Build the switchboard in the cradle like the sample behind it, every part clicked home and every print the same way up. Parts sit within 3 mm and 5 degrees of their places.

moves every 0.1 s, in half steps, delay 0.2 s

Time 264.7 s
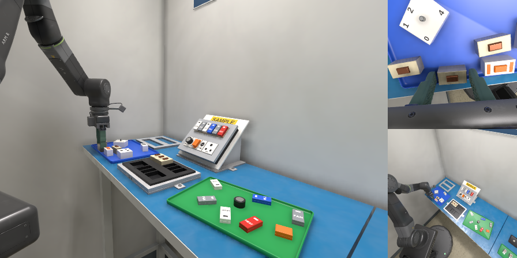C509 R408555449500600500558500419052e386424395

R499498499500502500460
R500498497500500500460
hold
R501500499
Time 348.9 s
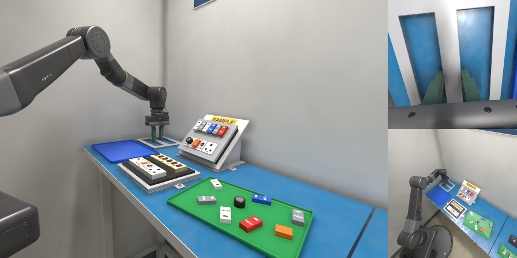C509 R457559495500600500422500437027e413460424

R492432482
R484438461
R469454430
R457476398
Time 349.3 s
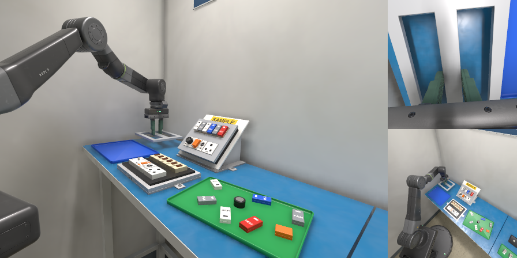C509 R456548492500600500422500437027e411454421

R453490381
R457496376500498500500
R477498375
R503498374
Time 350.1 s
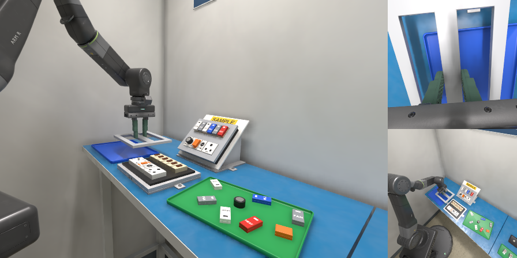C509 R450544444500600501423501437027e405425392

R560498385499498499500
R559500386
R553502395
R547504408
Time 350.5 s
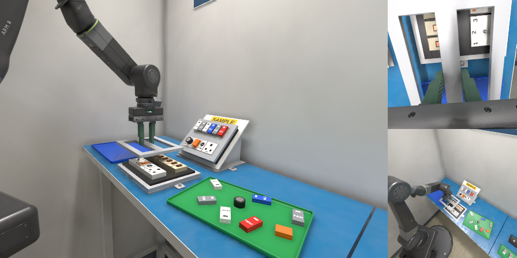C509 R462544419500600501423501436027e410420380

R534508431
R521510455
R511508478
hold
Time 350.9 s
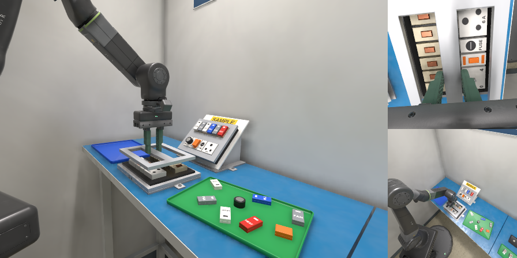C509 R471545403500600501423500436027e415419372

hold
hold
hold
hold
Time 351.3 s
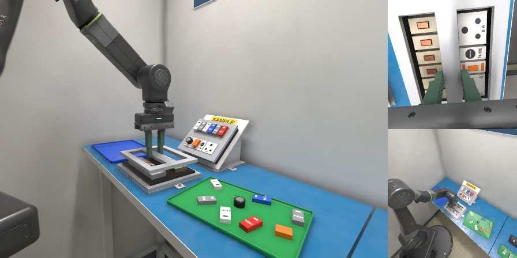C509 R472546400500600500423500436027e417419372

R497498500
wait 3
R497506500
R497514500
R497518500
R499516499
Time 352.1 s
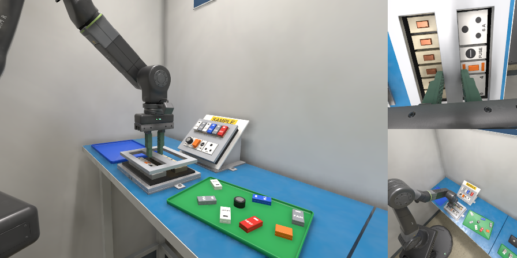C509 R472547400500600500423500436027e417419372

R499512499
R497510497
hold
R499500499
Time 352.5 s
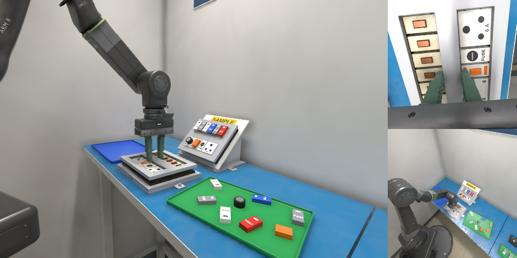C509 R472551400500600500423500436027e419421374

hold
R499500499500500500500
hold
R499498499
R499498499500500500510
R499498499500500500506
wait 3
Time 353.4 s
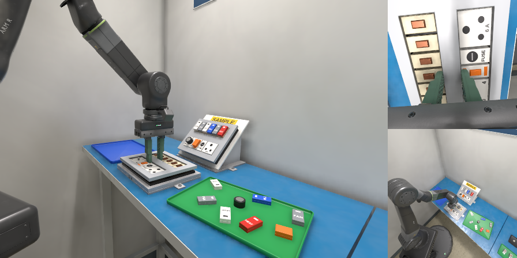C509 R472551400500600500423500436027e419421374

hold
R497498500500500500467
hold
hold
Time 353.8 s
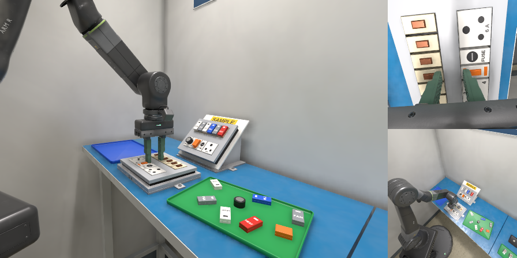C509 R472551400500600500423500436023e419421374

R499498499
R499500499
R499508499
R499516499
R499520499
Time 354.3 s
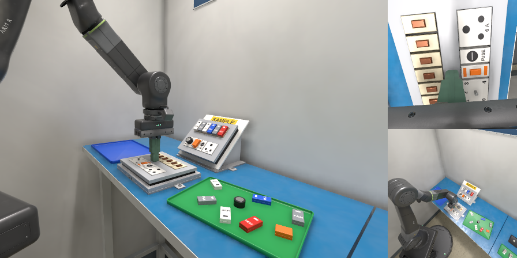C509 R472551400500600500423500436000e419421374

R499526499
R499528499
R499526499
R499514499
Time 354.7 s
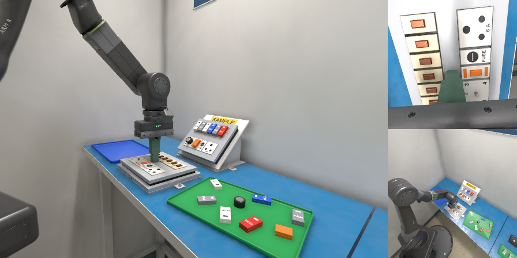C509 R472552400501600500423500436000e420422375

R499504499
R499502499
hold
hold
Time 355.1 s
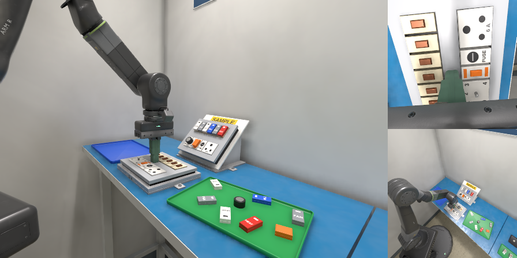C509 R472552400500600500423500436000e420422375

R499476499
R504454496500498500540
R534456480500488500540
R569476462500474500540
R596492449500454500540
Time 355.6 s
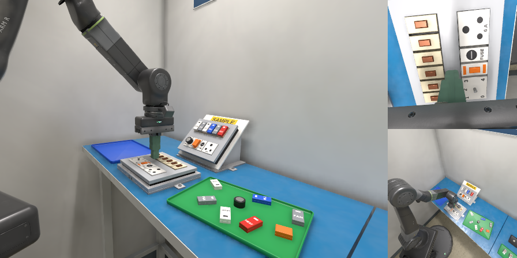C509 R473548400500600500424500436000e417420372

R607498443500436500540
R610500440500426500524
R606502441500422500500
R598510448500422497500
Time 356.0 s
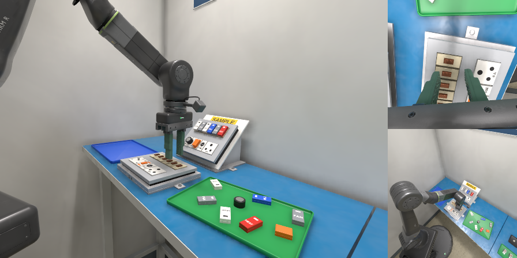C509 R491544390499600500448500415046e427423368

R584518454500426497500
R559520467500442497500
R537518479500462500500
R516510491500482500500
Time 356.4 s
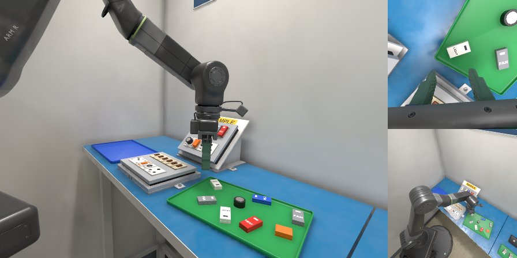C509 R513547379500600500502500400052e441431365

hold
hold
hold
hold
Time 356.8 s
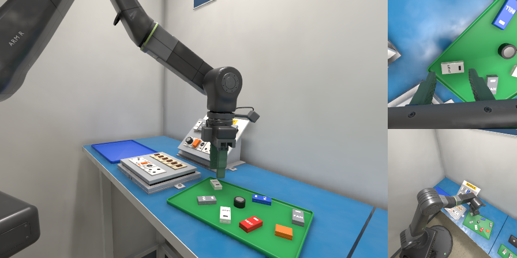C509 R518550376499600500519500402052e446434364

hold
R497512497499498499500
R497524497
R497532500
R497530500
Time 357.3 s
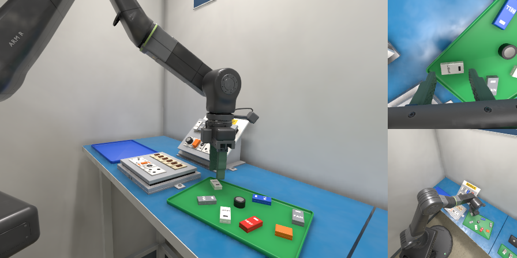C509 R518552376500600500520500402052e446434365

R499522499
R499510499
hold
hold
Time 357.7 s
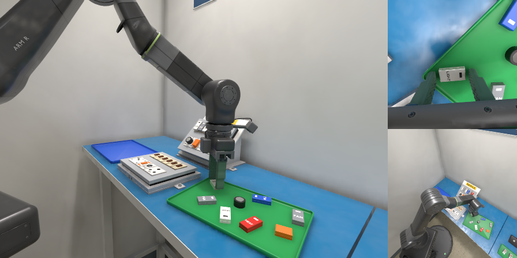C509 R518557376500600499520500402052e449437366

R497498500500500500460
R499498499500500500460
R499498499501500499460
R499498499501500499460
R497498500500500500490
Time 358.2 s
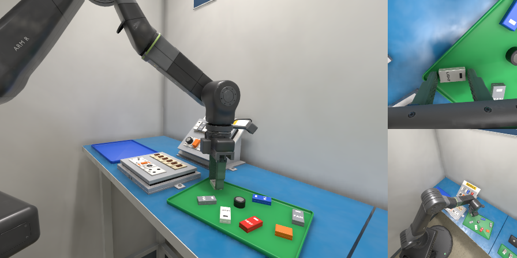C509 R518557376500600500520500402041e449437366

R497498500500500500490
R497498500500500500490
hold
hold
hold
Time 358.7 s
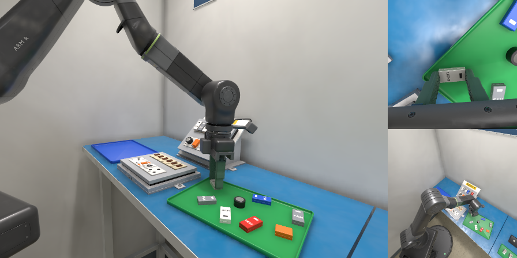C509 R518557376500600500520500402041e449437366

hold
R497470497
R494442500500496500500
R480432514500478500500
R462442531500458500500
R443462546500436500500
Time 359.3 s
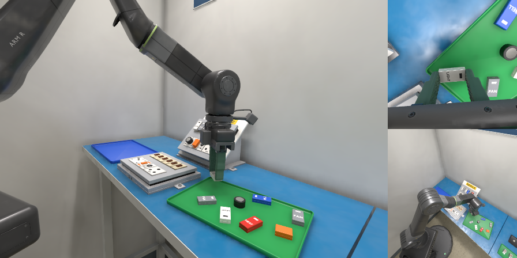C509 R517550376500600500523500403041e446434365

R432484555500418500500
R427496561500408500500
R426498560500406500500
R426498560501406501500
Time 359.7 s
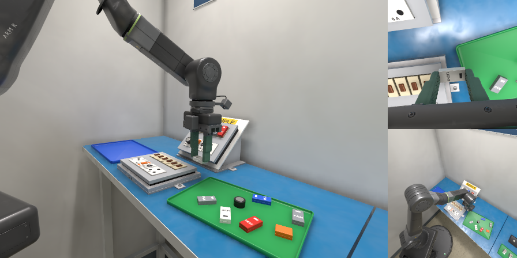C509 R505543387500600500568499427041e436428367

R426498560501406501500
R426498560500406500500
R426498560500406500500
R427502558500408500500
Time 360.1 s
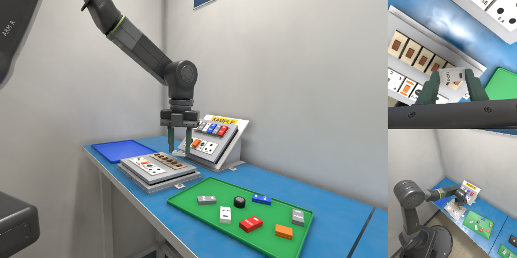C509 R490543400500600500599500489041e427424372

R431506556500412500500
R445508544501432501500
R459512531501456501500
R480510514500478500500
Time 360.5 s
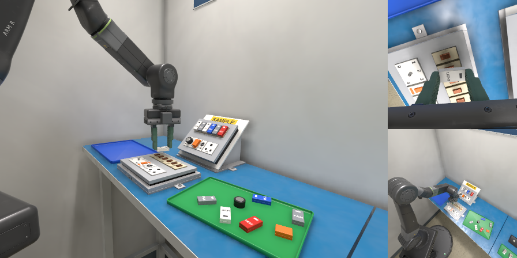C509 R476544411501600500588500547041e418422377

hold
R499498499
hold
R499500499
R499506499
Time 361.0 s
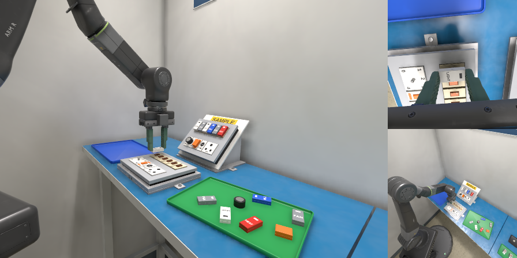C509 R471546416500600500576500565041e416422379

R500512497
R497512497
R497510497
R499510499
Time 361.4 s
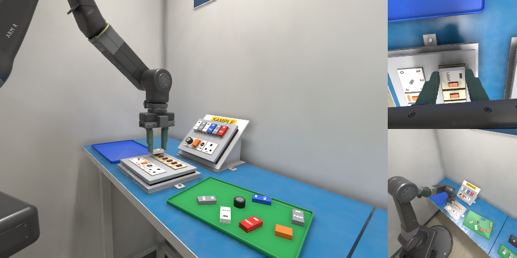C509 R471548416500600500577500564041e417423380

R499510499
R499512499
R499518499
R499522499
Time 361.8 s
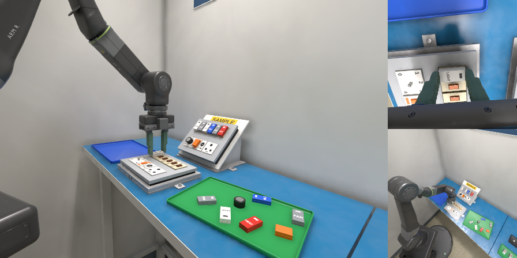C509 R471549416500600500577500564041e418423381

R499526499
R499526499
R499524499
R499516499
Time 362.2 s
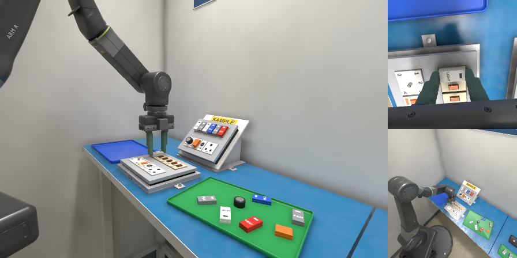C509 R471550416501600500577500564041e418424381

R499506499
R499500499
R499496499
R499494499
hold
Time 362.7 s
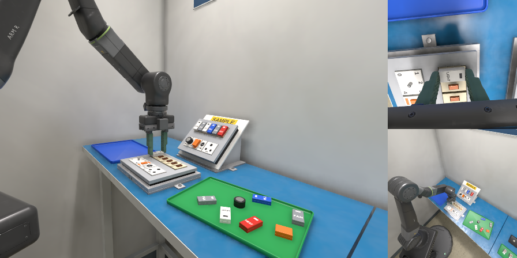C509 R471550416500600500577500564041e418424381

R499496499
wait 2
R497506497
R497512497
R497506497
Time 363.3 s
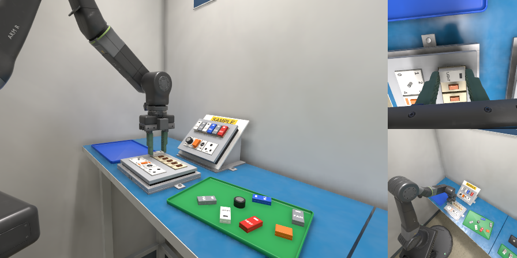C509 R471550416500600500577500564041e418423381

R497500497499500501510
R497498497
hold
hold
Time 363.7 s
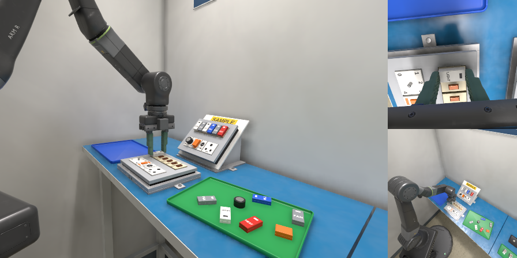C509 R471550416500600500577500564041e418424381

hold
hold
R499496499
R504482493
R511468478501504499500
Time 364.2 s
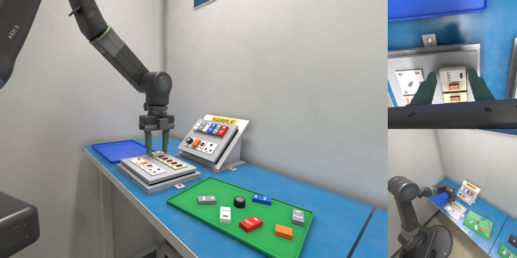C509 R471550415500600499577500564051e418424381

R534472444501512499500
R553486413500518500500
R566496396500522500500
R569498393500526500500
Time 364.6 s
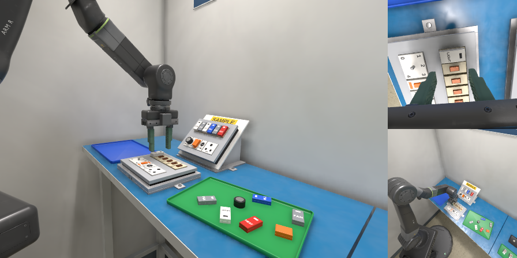C509 R477545407500600500580500560051e418421376

R567498391500528500500
R567500391500528500500
R567500391499528499500
R566502393499528499500
